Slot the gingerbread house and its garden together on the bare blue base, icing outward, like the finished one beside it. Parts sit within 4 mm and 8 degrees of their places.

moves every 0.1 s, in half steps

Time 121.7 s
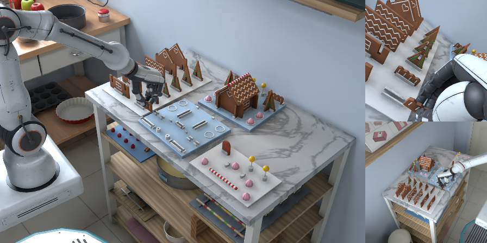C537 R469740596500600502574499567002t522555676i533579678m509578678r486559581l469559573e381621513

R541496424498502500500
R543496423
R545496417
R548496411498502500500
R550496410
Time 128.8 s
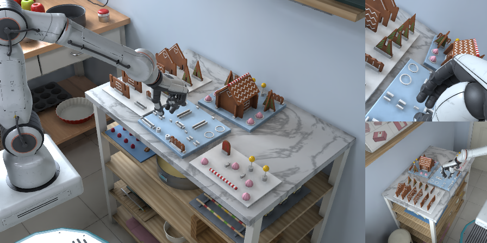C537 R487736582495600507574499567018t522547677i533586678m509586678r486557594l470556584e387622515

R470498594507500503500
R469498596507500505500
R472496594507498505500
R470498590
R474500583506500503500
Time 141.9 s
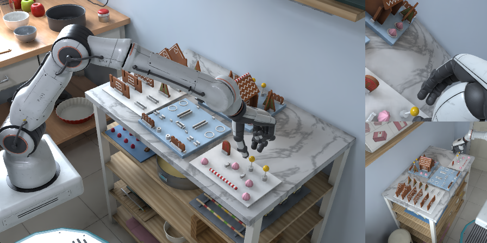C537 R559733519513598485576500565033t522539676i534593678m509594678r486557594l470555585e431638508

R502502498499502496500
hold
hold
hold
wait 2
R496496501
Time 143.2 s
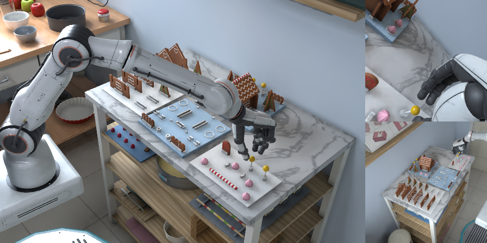C537 R560736519514598484577499564033t522539676i534593678m509594678r486557594l470555585e431638508

R498526500
R498522500
R498516500
R498508500
hold
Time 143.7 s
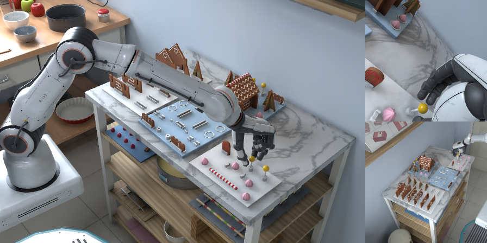C537 R560742519514598484577499564033t522539676i534593678m509594678r486557594l470555585e433639508

hold
hold
Rt499504500i500495500m499494500
hold
Ri500495500m500494500
Rt500503500i500495500m500494500
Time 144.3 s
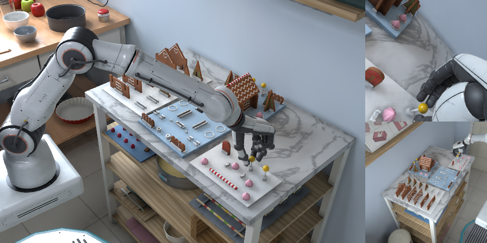C537 R560742519514598484577499564023t521543676i534588678m509587678r486557594l470555585e433639508

Rt500503500i500495500m500495500
Rt500503500i500495500m500494500
Rt500504500i500495500m500494500
Rt500504500i500495500m500494500
Rt500499500i500495500m500499499
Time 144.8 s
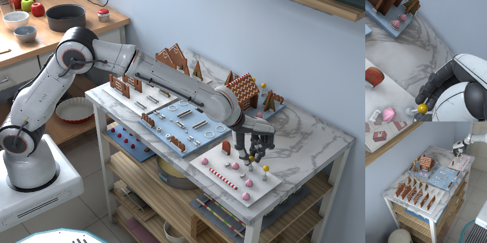C537 R560741519514598484577499564013t521546677i534580678m509580679r486557594l470555585e433639508

Rt500501500i500499500m500498499
Rt500506498i499499499m500497498r500500499l501500499
Rt501511498i499498499m500495499r500500496l501500496
R496492499t501508498m500496499
R496480499r500500496l501501496
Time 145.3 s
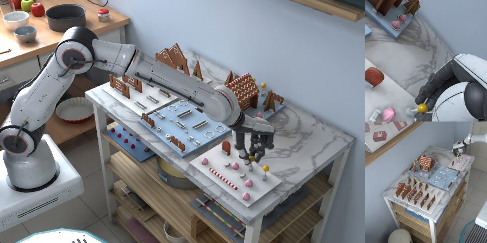C537 R560741519514598484577499564012t522547677i534580678m509580679r486557590l470555581e432639508

R493470503r500500496l501501496
R486466508r500500496
R465470522r500501496l500501497
R438478537r500501496l500501497
R419486552500500502500
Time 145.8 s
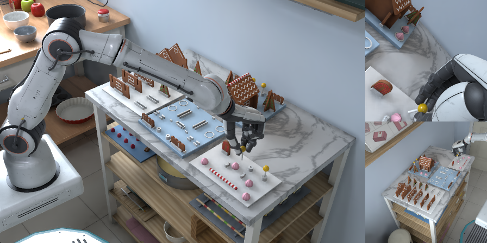C537 R550734525515598484577499564012t522547676i534580678m509580679r486558584l470557576e424633510

R412490556t500507498i499496498m500495497r499501497l500501497
R410494556t500508498r499501497
R408496556t500509498r499501497l500501498
R407494557r500502498l500501498
R409494558
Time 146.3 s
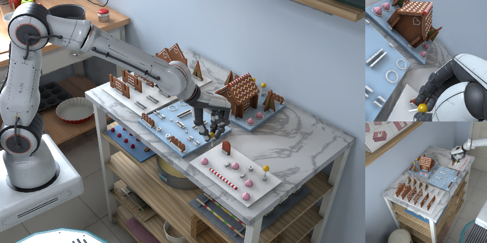C537 R525732540515598484577499564011t522547677i534580678m509579678r486559580l469559573e403625514

R412494556r500502499
R410496556
R410496556
R410494556
R412494556
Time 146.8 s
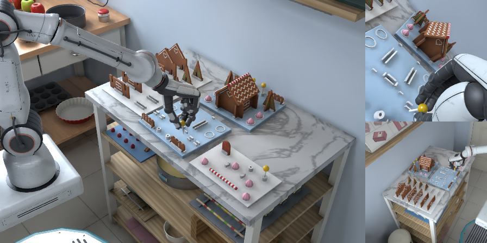C537 R501731555515598484577499564011t522547677i534580678m509579678r486560580l469559572e383621512

R412494556
R416498553
R426500547
R444506536
R465512522
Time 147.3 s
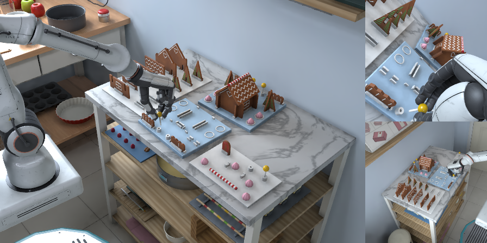C537 R481732567515598484577499564011t522547677i534580678m509579678r486560580l469559572e370622506

R484514511
hold
hold
hold
hold
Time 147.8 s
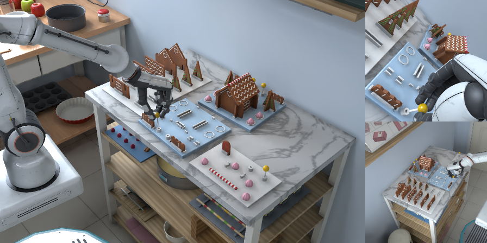C537 R480733568514598484577499564011t522547677i534580678m509579678r486560580l469559572e370622506

hold
R502500498
hold
R502500498
hold
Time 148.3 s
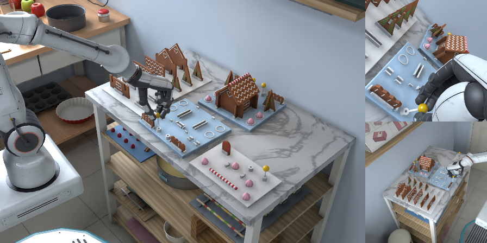C537 R480733568513598485577500564011t522547677i534580678m509579678r486560580l469559572e371622506

R500500500
hold
R500500500498500500500
R502504502496500499500
R503506505496500501500t499509497m499496499r499501499
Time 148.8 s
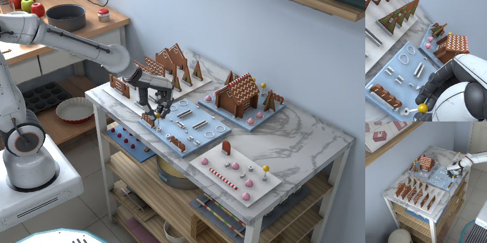C537 R480734568514598483577501564011t522547677i534580678m509579678r486560580l469559572e372622506

R502508502496500501500
R502508500496500499500
R500510500498500500500
R500510500t500506499i500498500m500496499
R498510500r500500501l501500501
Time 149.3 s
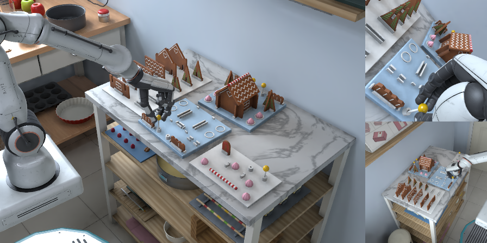C537 R481737569513597480577502564011t521548676i534580678m509580679r485561579l469559572e374621508

R498508498m500496498
R500508498
R500510498
R500510500
R500506500i499497499
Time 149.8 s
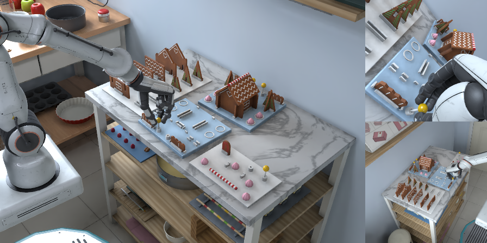C537 R481740569513597480577502564011t521547677i534580678m509580679r485561581l469559573e376621509

hold
Rt500507498
hold
Rr500500499
Rt500504499i500498499m500498499
Rt500499500i500499500m500499500r499500500
Ri500501500m500501500r500500501
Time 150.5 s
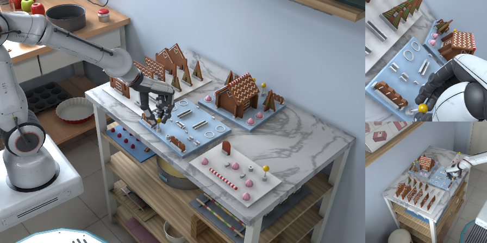C537 R481740569513597481577502564012t521547677i534580678m509580679r485561580l469559573e376621509

Rt500498500i500502500m500502500r500500501
Rt500498500i500503500m500503500r501500500
Rt500497500i500503500m500503500r500500499
Rt500493500i500510500m500511500r500498503l500499502
Ri500510500m500511499r500496505l500500505
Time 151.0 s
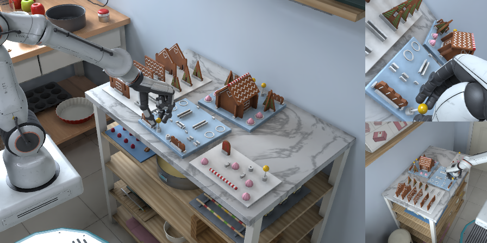C537 R481740569513597480577502564022t521542677i534585678m509586679r486560581l469559573e376621509

Rt500497500m500508499r500498509l500498505
Rr500499507
Rr500500506l501497505
Rl501498505
R498492498r500500503l501498504
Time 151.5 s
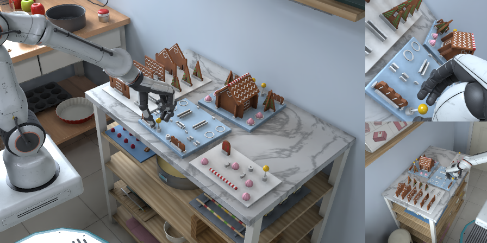C537 R481740569513597480577502564033t521539677i534593678m509593678r486557592l469556582e376621509

R498476498l501500503
R507464495
R519462487
R540472471
R566482454
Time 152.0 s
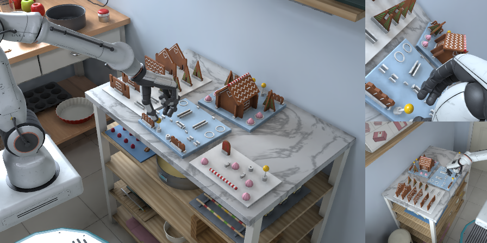C537 R485732566514597481577502564033t521539677i534593678m509593678r486557594l470555584e374622508

R580494442502500500500
R585498437
R585500437
R583500439
R583500439500500498500
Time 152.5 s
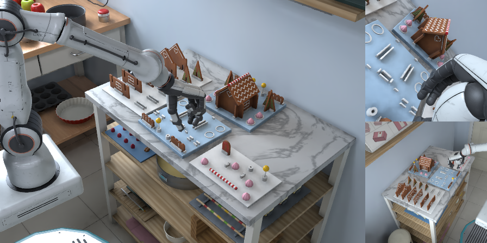C537 R509731550512598482577502564033t521539677i534593678m509593678r486557594l470555584e388622513

R585498437
R583498439
R583498439
R585498439500500498500
R585498439
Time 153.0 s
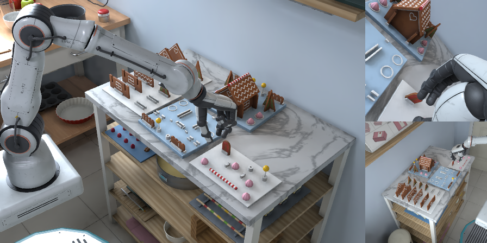C537 R533731533512598483577502564033t521539677i534593678m509593678r486557594l470555584e408626513

R583500441501500496500
R583498439
R583498439
R583498441500500498500
R578500444
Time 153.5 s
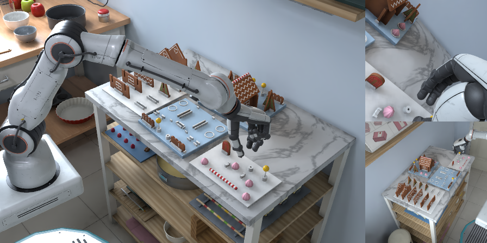C537 R557731517513598483576501565033t521539677i534593678m509593678r486557594l470555584e428636508

R571502449
R555508460501502496500
R533512478
R514510490
hold
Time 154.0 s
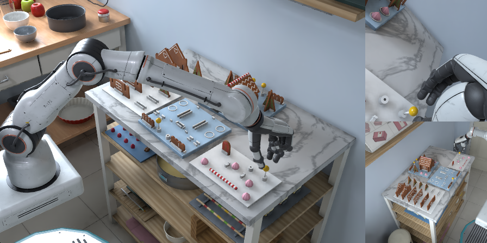C537 R570734508513598484577500564033t521539677i534593678m509593678r486557594l470555584e440645504

hold
hold
R498498502
hold
R496496501
hold
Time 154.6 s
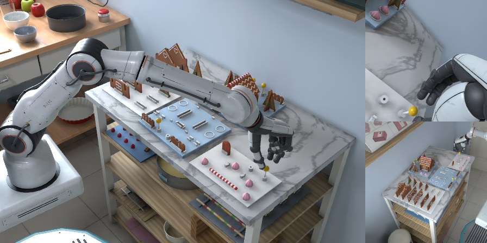C537 R570734508514598484577500564033t521539677i534593678m509593678r486557594l470555584e439645504

R496496501
hold
hold
R494506499
R494516497502500498500
R494524497
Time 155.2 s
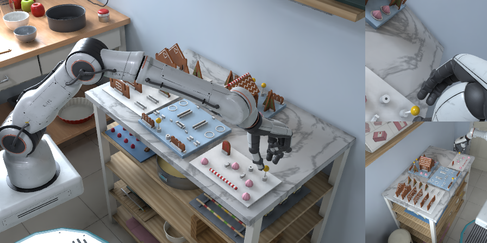C537 R570735508514598484577499564033t521539677i534593678m509593678r486557594l470555584e439645504

R496526499
R498522502
R498518502
hold
hold
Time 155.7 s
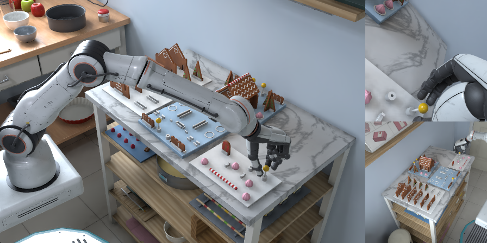C537 R570742508514598485577499564033t521539677i534593678m509593678r486557594l470555584e441646504

hold
hold
Rt500503500i500496500m500497500
Rt500506500i500494500m500495500
Ri500494500
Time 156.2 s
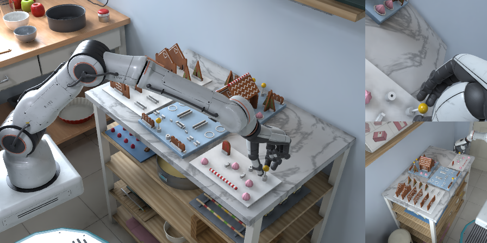C537 R570741508514598485577499564025t521543677i534589678m509590678r486557594l470555584e441646504

Rt500505500i500494500m500495500
Rt500504500i500494500m500495500
Rt500504500i500494500m500495500
Rt500505500i499493500m500495500
Rt500502500i499493500m500495500
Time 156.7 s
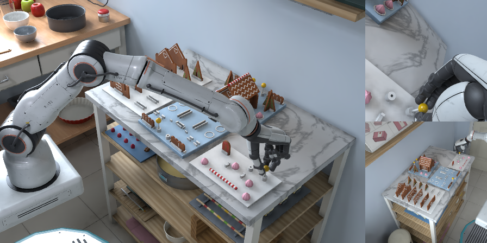C537 R570741508514598485577499564013t521548677i534581679m509583678r486557594l470555584e441646504

Rt500502499i499498499m500499499
Rt501507498i499498498m500499499r500500498l500500498
Rt502512496i499497498m500498498r500500496l501500496
Rt501510497r500500496
Ri499495498m500496498r500500496l501501496
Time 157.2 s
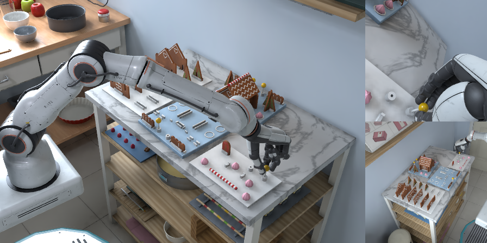C537 R570741508514598485577499564011t521550676i534581679m509584678r486557590l470556581e441646504

R496486499i499494498r500500496l501501496
R496474501r500500496
R488464508500498500500r500501496l500501497
R474464517500494500500r500501496l500501497
R447470533500490500500
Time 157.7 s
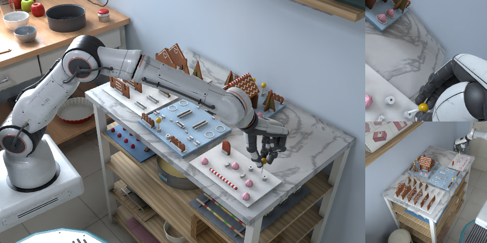C537 R566734510515598485575498566011t521550676i534580678m509583677r486558584l470557575e437643504

R422480546500486500500r499501496l500501497
R410486554500484500500
R407488557500484502500
R405488559499482504500r500502499l500501499
R405488559499482504500
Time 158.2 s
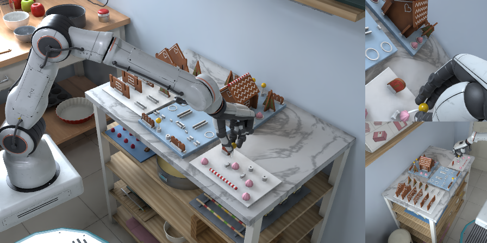C537 R541731525518597487564499577011t521550676i534580678m509583677r486559580l469559573e419630509

R405488559502482502500
R405490557502482502500r499502499
R407490557501482504500
R407490557499482504500
R405488559499482504500
